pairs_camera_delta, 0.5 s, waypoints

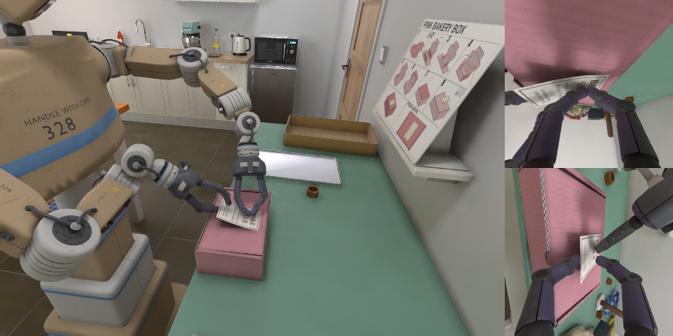R -80 99 705, 78 50 38, 63 -61 -48, 20, tips 0 -19 146, 0 18 147. L -3 116 719, 5 99 -11, 99 -4 10, 0, tips 0 6 146, 0 -7 147. Base. Camera 573, 2 -85 -52

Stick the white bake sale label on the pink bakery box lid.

R: position x=-1 y=+0 z=+0 rotation rx=+0.1 ry=+0.0 rz=-0.1 grip=+1 thumb thumb_x=+0 thumb_y=-1 thumb_z=+0 index index_x=+0 index_y=+1 index_z=+0 | L: position x=-4 y=+14 z=+9 thumb thumb_x=+0 thumb_y=-8 thumb_z=-5 index index_x=+0 index_y=+14 index_z=-7
